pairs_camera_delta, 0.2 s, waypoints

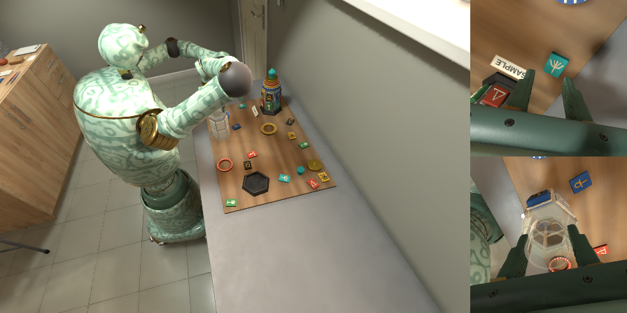R -84 -208 968, 11 63 77, 98 -18 1, 51. L 21 -322 1162, 40 63 66, -37 -55 75, 38. Base. Camera 787, -11 -62 -78

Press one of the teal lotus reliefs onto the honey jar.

R: position x=+1 y=+2 z=+5 rotation rx=+0.0 ry=-0.6 rz=+0.2 grip=-10 | L: position x=+10 y=+4 z=+15 rotation rx=+12.8 ry=+4.2 rz=+5.2 | base forward=+0 left=+0 turn_left=+0.0
